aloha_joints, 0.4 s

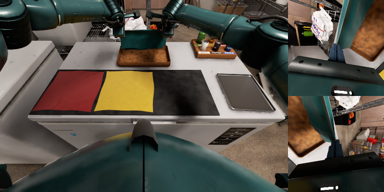R joints 90 13 -92 52 -127 53 143, 761 -107 1004, 76 -1 -65, 65 0 76, 2. L joints 102 10 -122 52 -104 39 150, 762 109 1004, 76 -1 -65, -65 0 -76, 2. Torso joints 376. Base. Head 0 52. Camera 104 0 1297, 61 0 -79, 0 -100 0
[1.785, 0.167, -2.134, 0.905, -1.809, 0.683, 2.617, 0.02, 1.564, 0.221, -1.606, 0.901, -2.209, 0.921, 2.493, 0.02, 0.376, 0.000, 0.000, 0.000, -0.002, 0.909]

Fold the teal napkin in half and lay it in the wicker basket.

[1.680, 0.106, -2.099, 0.724, -1.915, 0.598, 2.618, 0.00, 1.519, 0.133, -1.625, 0.712, -2.285, 0.774, 2.498, 0.05, 0.377, 0.000, 0.000, 0.000, -0.001, 0.909]
